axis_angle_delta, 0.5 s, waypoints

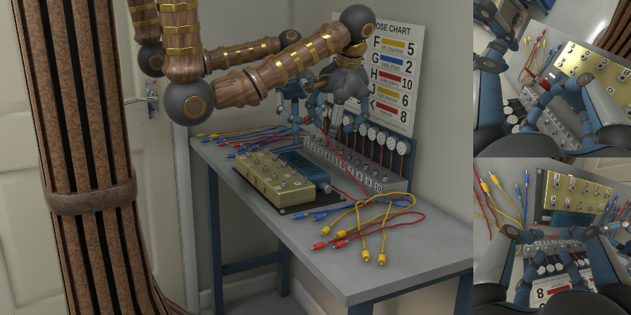R 499 -176 1074, 5 33 -94, 58 76 29, 53, tips 0 -36 179, 36 0 179, 0 36 179, -36 0 179. L 496 -32 1033, -20 -68 -71, -96 27 1, 0, tips 0 9 161, 116 0 177, 0 -10 164, -116 0 176. Camera -202 -1204 1485, 35 86 -38, 92 -39 -3

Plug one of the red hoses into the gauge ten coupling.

right position: -2.6 2.9 5.7; rotation: 0.88 0.09 -0.47 33.2; gripper: 5.3; thumb: 0.0 0.0 0.0; index: 0.0 0.0 0.0; middle: 0.0 0.0 0.0; ring: 0.0 0.0 0.0
left position: 0.0 0.0 0.0; rotation: -0.82 -0.50 -0.29 0.1; thumb: 0.0 -1.5 -1.4; index: 0.0 0.0 0.0; middle: 0.0 2.9 -2.8; ring: 0.0 0.0 0.0
